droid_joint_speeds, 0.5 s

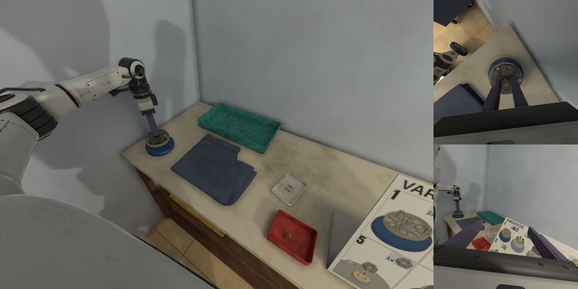R joints 166 28 77 133 -130 -112 2, 207 -379 349, 84 53 -13, 53 -85 2, 128. L joints 77 64 -73 67 -97 93 146, 501 519 103, 0 0 -100, 59 81 0, 27. Torso joints 355. Base. Head 26 44. Camera 144 36 528, 65 31 -69, 44 -90 0

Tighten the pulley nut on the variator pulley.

[0.00, 0.00, 0.00, 0.00, 0.00, 0.00, 0.00, 0.00, 0.00, 0.00, 0.00, 0.00, 0.00, 0.00, -0.01, 0.95, 0.000, 0.000, 0.000, 0.000, 0.00, 0.00]
